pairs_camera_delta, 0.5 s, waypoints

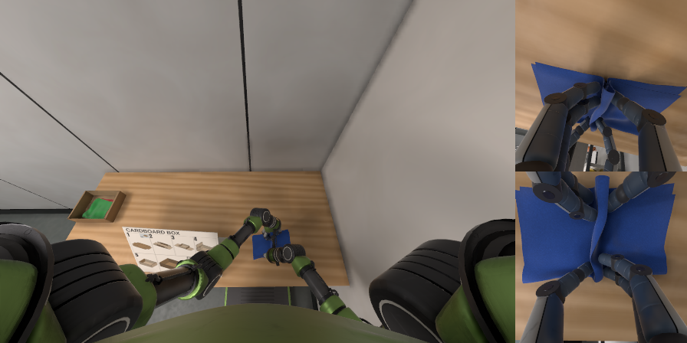R 88 432 917, 3 35 94, 98 -21 4, 8, tips 0 -18 145, 12 5 147, -12 9 147. L 73 365 963, -4 74 67, 98 -12 18, 9, tips 0 18 145, 12 -10 146, -12 -7 147. Base. Camera 1020, 0 -56 -83

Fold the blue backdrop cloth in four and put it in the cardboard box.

R: position x=+1 y=+3 z=+2 rotation rx=-0.1 ry=+0.3 rz=-0.2 grip=-8 thumb thumb_x=+0 thumb_y=+9 thumb_z=+1 index index_x=+0 index_y=-4 index_z=+0 middle middle_x=+0 middle_y=-2 middle_z=+0 | L: position x=-2 y=+3 z=+2 rotation rx=-0.1 ry=-0.2 rz=+0.1 grip=-9 thumb thumb_x=+0 thumb_y=-10 thumb_z=+0 index index_x=+0 index_y=+2 index_z=+1 middle middle_x=+0 middle_y=+6 middle_z=+0
